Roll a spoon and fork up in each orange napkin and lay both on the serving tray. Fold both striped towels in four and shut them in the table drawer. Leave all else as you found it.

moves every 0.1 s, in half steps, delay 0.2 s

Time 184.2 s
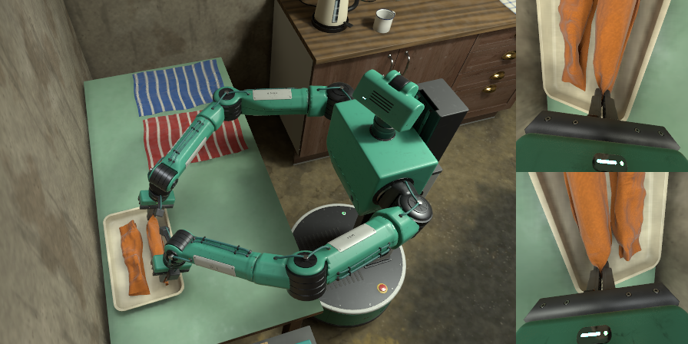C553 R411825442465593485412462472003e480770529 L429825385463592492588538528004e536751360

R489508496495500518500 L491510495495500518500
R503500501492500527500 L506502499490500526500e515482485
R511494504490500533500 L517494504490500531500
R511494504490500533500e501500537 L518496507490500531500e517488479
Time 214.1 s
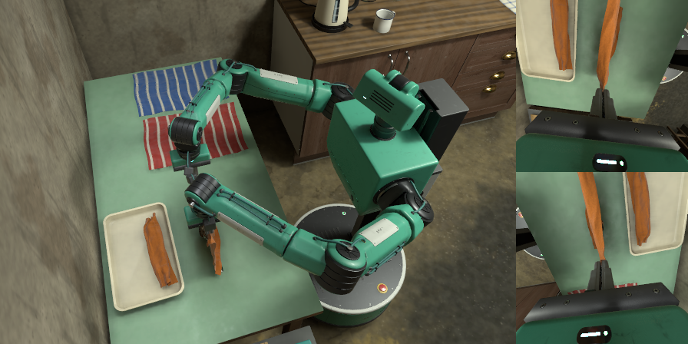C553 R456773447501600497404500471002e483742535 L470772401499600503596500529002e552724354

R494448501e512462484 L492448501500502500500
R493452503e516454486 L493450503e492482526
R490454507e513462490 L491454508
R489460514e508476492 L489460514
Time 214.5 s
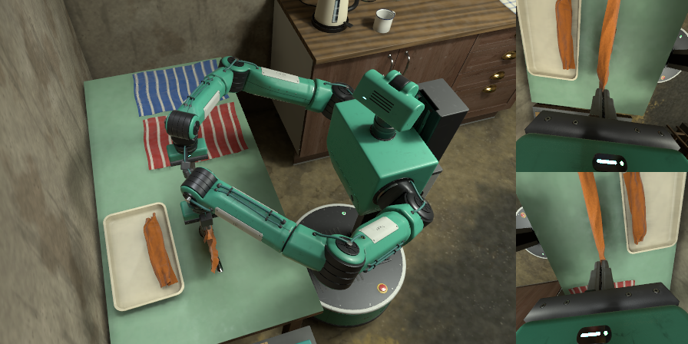C553 R454765447501600497404500471002e484738533 L468765401499600504596500528002e551722356

R484470524e509478505 L484470524
R480478535e511474515 L482478534
R479484546 L478484545
R478488554 L477490552
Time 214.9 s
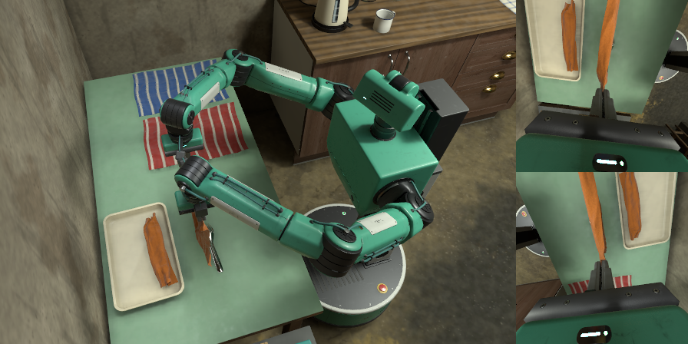C553 R450757452501600497404500471002e488729535 L465757405499600504596500528002e548718364

R475492557 L475494557
R474494555 L475496557
R476496554 L476496554e469502558
R479496551 L479498551
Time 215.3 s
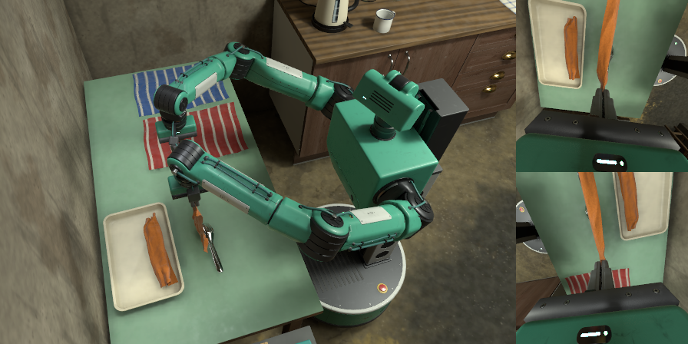C553 R445756463501600496404500471002e488730542 L459755416499600503596500528002e541718374

R479498551e502502525 L479498551
R479502551 L479502551
R479504551 L479504551
R478504554 L479504551
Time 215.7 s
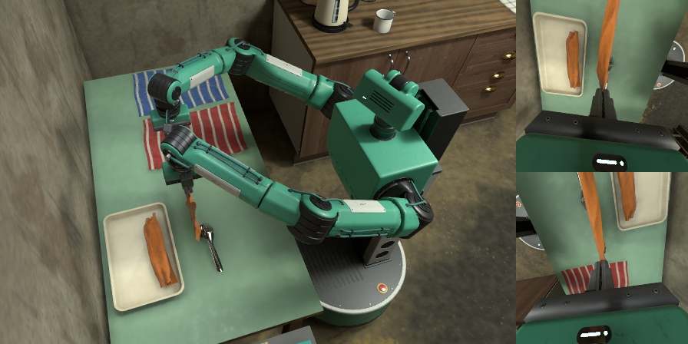C553 R439756474501600496404500471002e488731549 L454756427499600503596500528002e536719385

R478504554 L478506554
R478504554 L478506554e476516570
R479506551 L479506551e477516571
R481504546502502499500 L483504545e481518565
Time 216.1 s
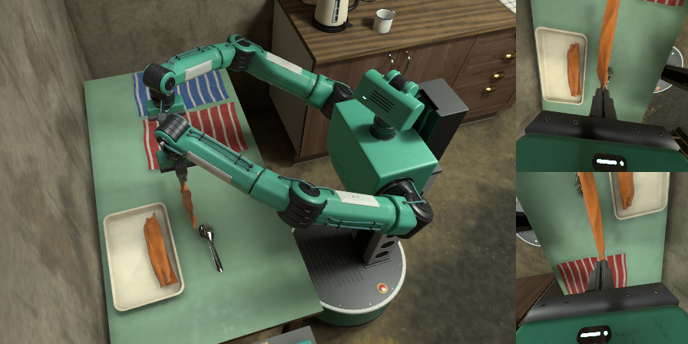C553 R434757485501600496404499471002e489733556 L448757439499600503596500528002e531722397

R490502526 L491504528
R499500507
hold
hold
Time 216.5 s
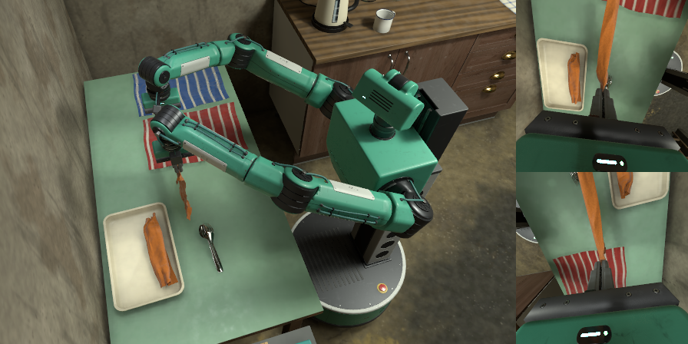C553 R431758492501600497404500472002e489734559 L445758445499600503596500528002e529724405

hold
R503498501
hold
hold
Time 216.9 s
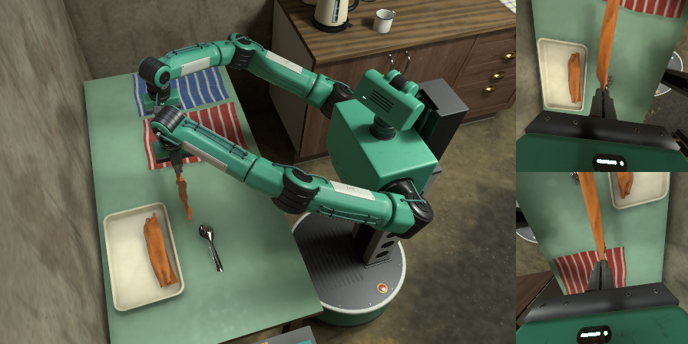C553 R431758492501600497404500472002e489734559 L445758445499600503596500528002e529723405

hold
hold
hold
L504498498
hold
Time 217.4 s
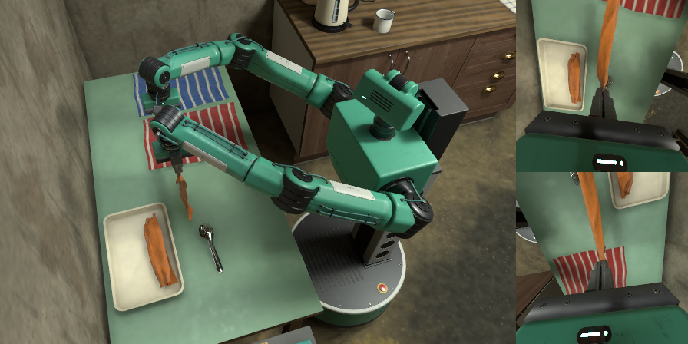C553 R431758491501600497404500472002e489734559 L445758445499600503596500528002e529723405

hold
R502510499 L504510498
R502526499 L502528499
R501540502e498516510 L502540499
R501542502 L503544501
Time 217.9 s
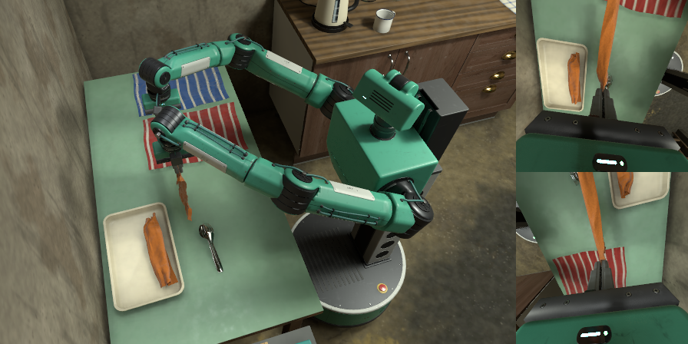C553 R431761492501600497404500472002e489735560 L445761445499600503596500528002e528725404

R506540504 L505540502
R511538504 L510538502
R515536504 L517536504
R519534505 L522534506e500506480
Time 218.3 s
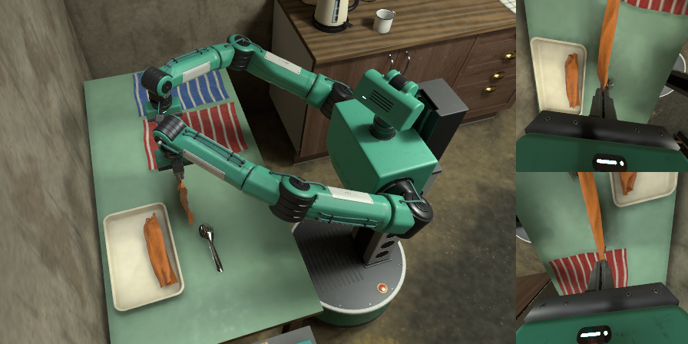C553 R431770492501600497404500472002e489739563 L445770446499600503596500528002e528728400

R527534508 L529534507e504500479
R533536510 L534536509
R538540512 L541538508
R542542512 L544540511
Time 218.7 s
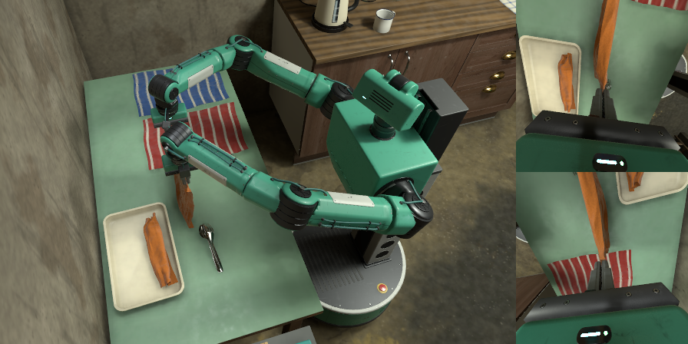C553 R436778494501600497404500472002e490743569 L450778447499600503596501528002e529727394

R548544514e512518538 L547544512
R550546515e515516539 L550548515
R552548514 L554550513
R555552515500500500500 L557552514e504508479
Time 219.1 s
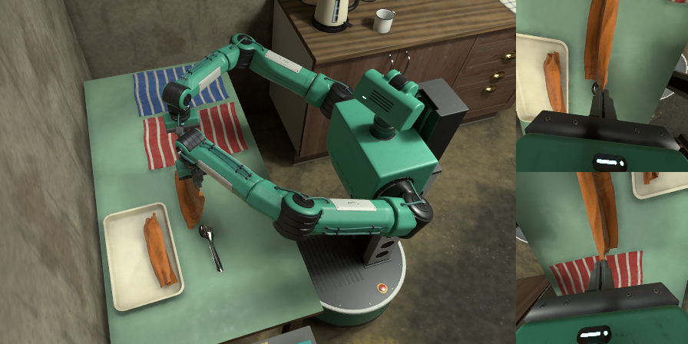C553 R445788497501600497404500472002e492747578 L459787450498600503596501528002e530728387

R555554515 L554552513e504506483
R555554515 L555554515e501508487
R555554515 L555554515
R555552515 L557554514
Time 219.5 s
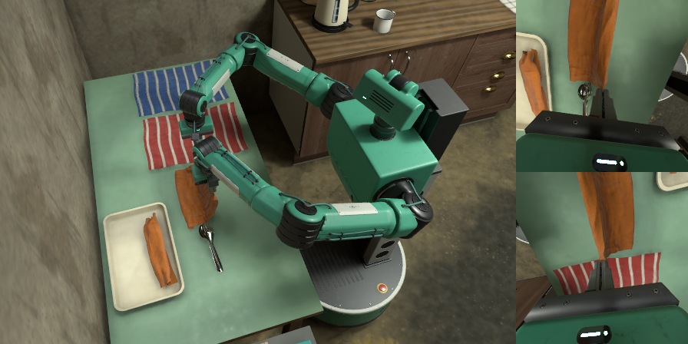C553 R456799500500600497404500472002e496752586 L470799454498600503596501528002e532729383

R553552516 L555552515499498498500
R551550517500498500500 L552550514
R550548515 L550548513e497508499
R548544514 L547544512e496506502
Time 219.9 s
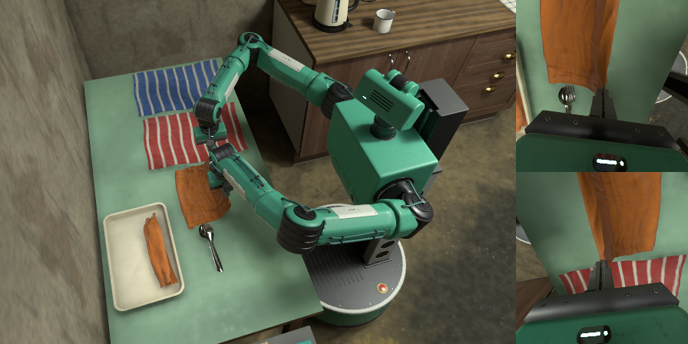C553 R467811504501600497404500472002e500757593 L481811457499600503596500528002e531731381

R544542511 L544540511e496508502
R540538511 L542538512e495512502
R537534510 L539534509e495512502
R533528510 L534528509e495508504
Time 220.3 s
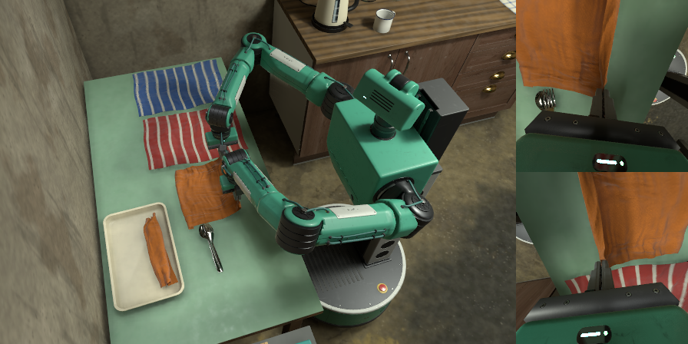C553 R475819507501600497404500472002e502760596 L489819460499600503596500528002e531732381

R530524509 L532524508e495508504
R530520509 L530520509e495506504
R530516509 L529518507e495504504
R530514509 L529516507e496504506
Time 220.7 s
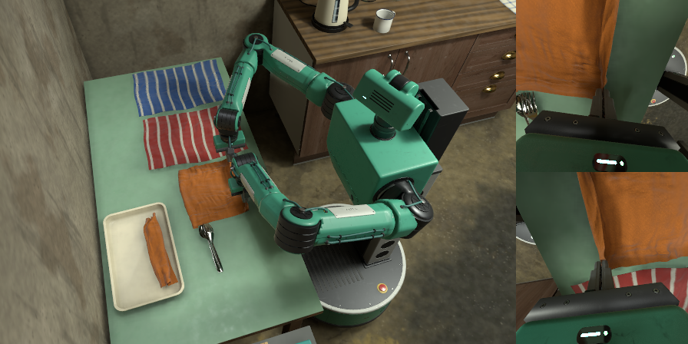C553 R482826509501600497404500472002e505763600 L496825462499600503596500528002e530733382

R530514509 L531516506e497504503
R530514509 L531514506e497504503
R529514507 L530512509e496502506
R527514508 L527512508e496504506
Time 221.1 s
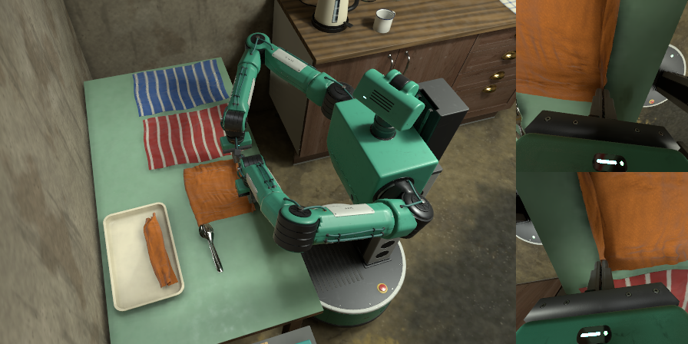C553 R488829511501600497404500472002e508765603 L502829464499600503596500528002e529733383

R520508506 L521508504e498502505
R510502502
L504500498
hold
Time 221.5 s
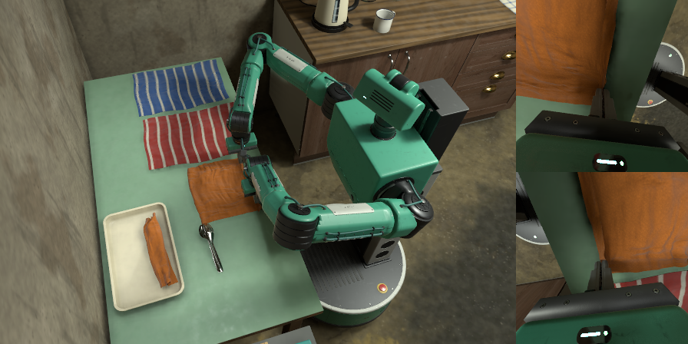C553 R491831512501600497404500472002e509766604 L506831465499600503596500528002e529733384

hold
L502500499
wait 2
R504498500500500500510 L504500498500500500510
R506498499500500500512 L506500499500500500512
R509498500 L509500500
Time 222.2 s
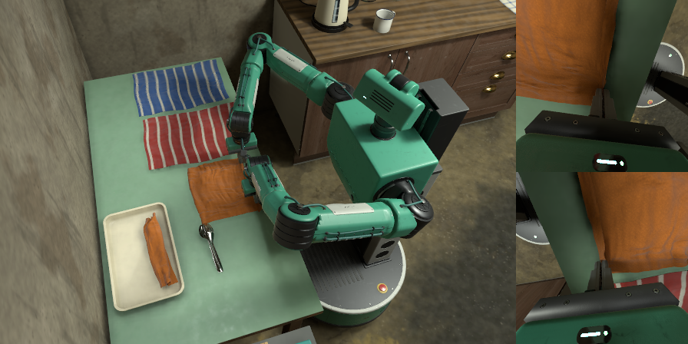C553 R491831512501600497404500472002e509766604 L506831465499600503596500528002e529733384

R512498501 L512500501
R515498504 L517498504
R519498505 L519498505
R525498507 L525498507
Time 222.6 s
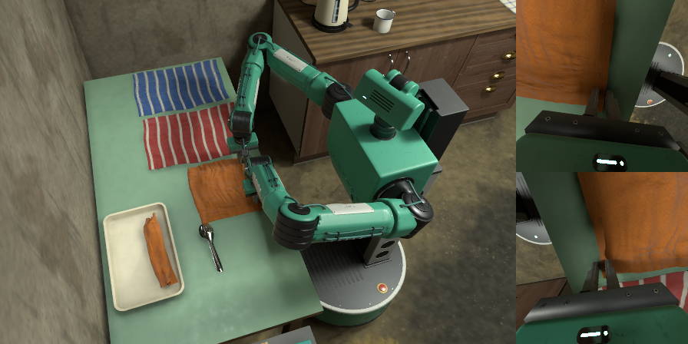C553 R493831513501600497404500472014e510766605 L507832466499600503596500528014e529733385

R529496507 L527498508
R527492508 L527492506
R523486507500500500503 L523484503500500500503
R516476506 L520474500
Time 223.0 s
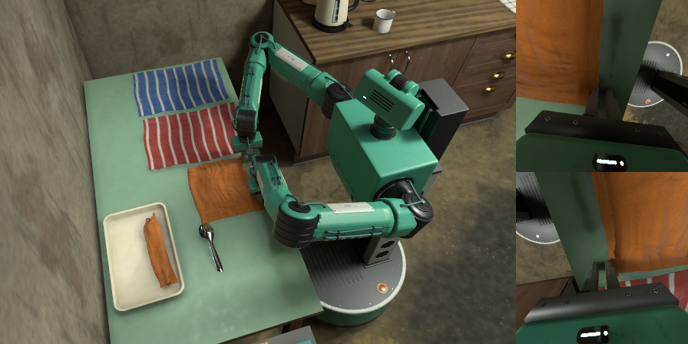C553 R498831514501600497404500471014e512766607 L512831467499600503596500528014e529732386

R511464506500500500505e510484507 L515464495500500500503e512476493
R502458505 L508458488e515476485
R493456505 L499458483e516480478
R477462502 L483464472e517490469
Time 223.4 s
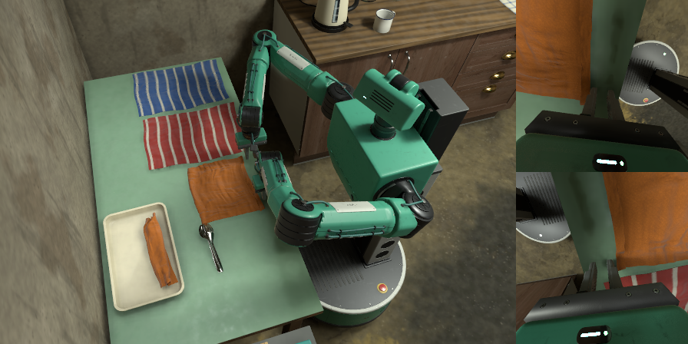C553 R500827516501600496404500472020e514765609 L515827467499600503596500528020e531729385

R461466502 L469470459500500500504e518498461
R447472499 L456476445e518504453
R436472498500500500503 L446478436500500500503e519508450
R429472497 L439478431e519512450
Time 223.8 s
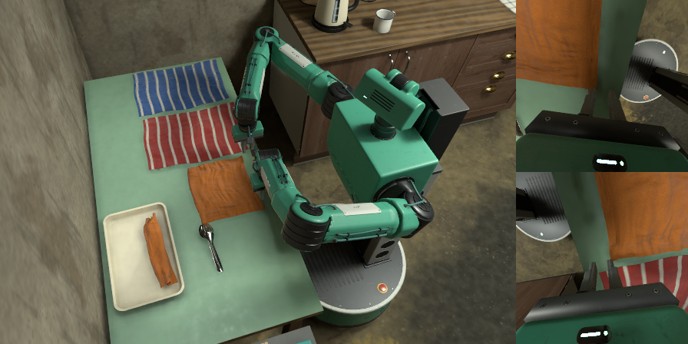C553 R494818517501600496404500472020e514761609 L511819461499600503596500528024e536726376

R424472496 L437478427e520512452
R424472496 L437476427501500502500e518512457
R429472498 L442478432501500502503e515512465
R440476498 L447482440e510512474
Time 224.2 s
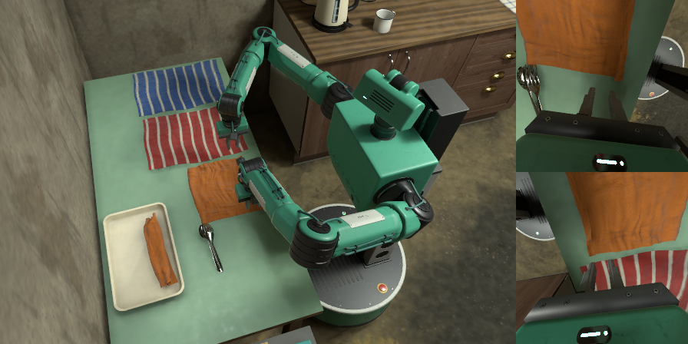C553 R479813516501600496404500472023e510759605 L498814446499600503596500528027e540728366

R446482497 L456488449
R455488496 L462494458498498501500
R460492494 L465498465
R461494491 L466502467498496501500
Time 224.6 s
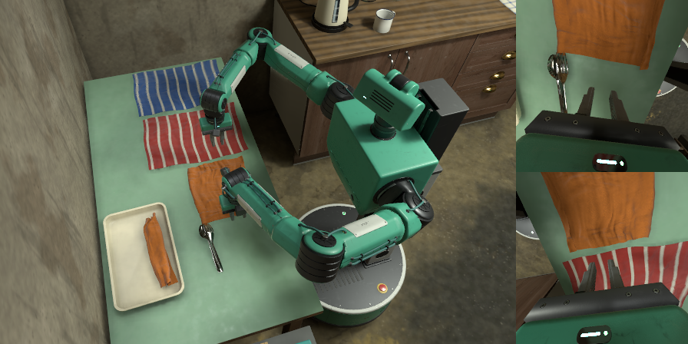C553 R466809516501600496404500472023e506758601 L487811434499600504596500528030e542730361

R458496490 L465506465498496501503
R456498489 L462510464497494499500e492512506
R454498490 L461508465497494499500
R454498490e478492470 L461506467498494501500
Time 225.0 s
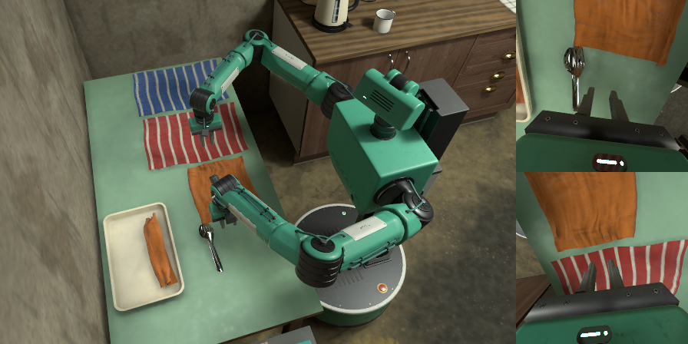C553 R457808514501600496404500472023e502758596 L479812427499600502595500531033e541733360

R457498491 L464508468498496501500
R463498490 L468508468498496501500
R468498492 L473506475
R481496495 L485502485498498501500
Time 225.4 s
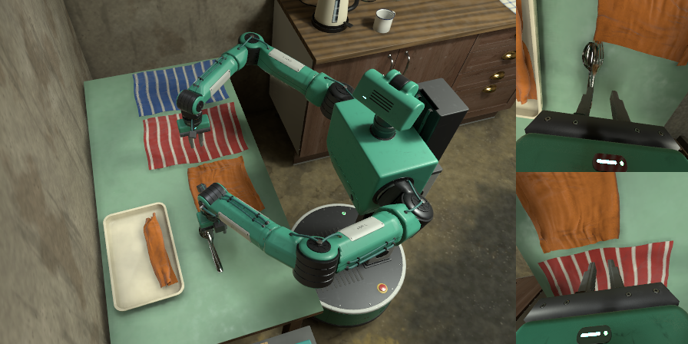C553 R448808512501600496404500472023e499757592 L472814421500600501594500534033e540735361

L495500493
L502498499
R504498498
hold
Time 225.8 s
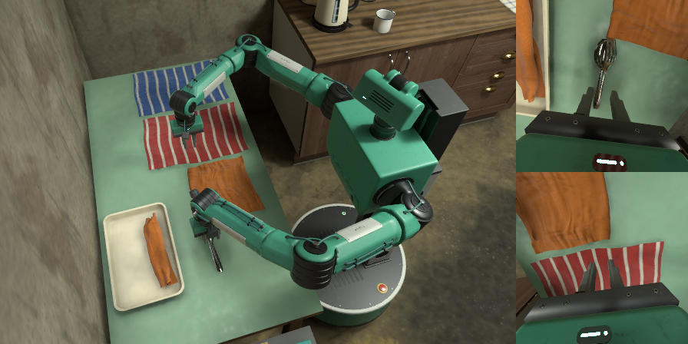C553 R443808511501600496404500472023e497757589 L468815417500600500593500536033e539737361

hold
R503498497
R502498495 L504498498
hold
hold
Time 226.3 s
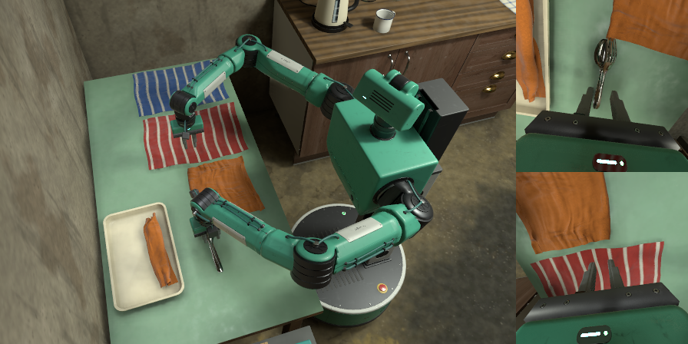C553 R443808511501600496404500472023e497757589 L468815417500600500593500536033e539737361

hold
L502510499
L502524499
L500536500e490518507
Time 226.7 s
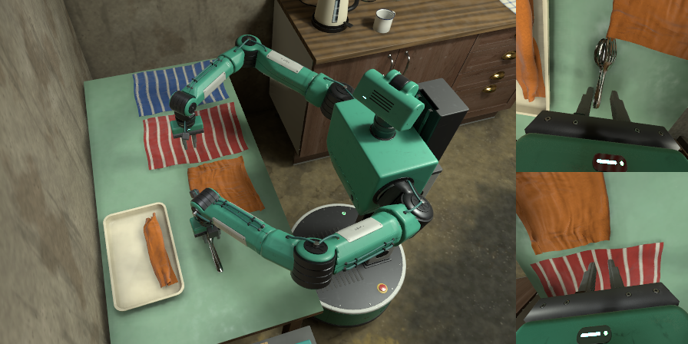C553 R443808511501600496404500472023e497757589 L468816417500600500593500536033e539737361

L501538502500500500497e488520507
L501538502e488520507
L501538502
L502536499
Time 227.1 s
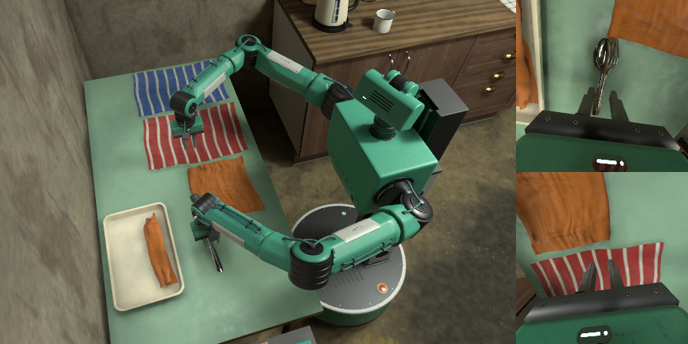C553 R443808511501600496404500472023e497757589 L467824418500600500593500536030e537741362

L502530499
L502520499
L502512499
L502506499
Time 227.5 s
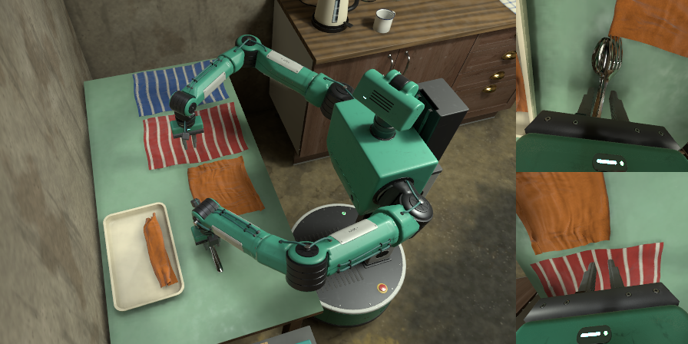C553 R443808511501600496404500472023e497757589 L467830418500600500593500536030e536744362

L502506499
hold
hold
L502498499500500500494
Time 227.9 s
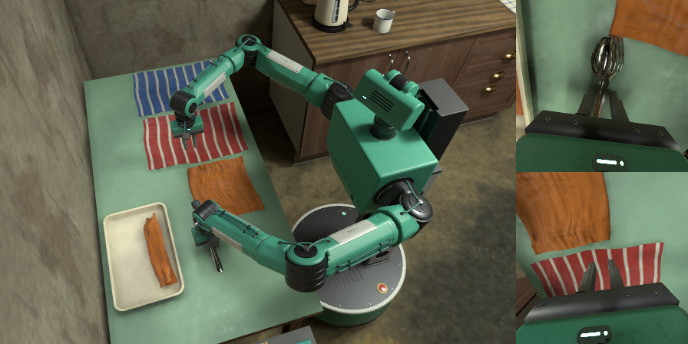C553 R443808511501600496404500472023e497757589 L467832418500600500593500536030e535745362

hold
hold
hold
L504498498501500502494
hold
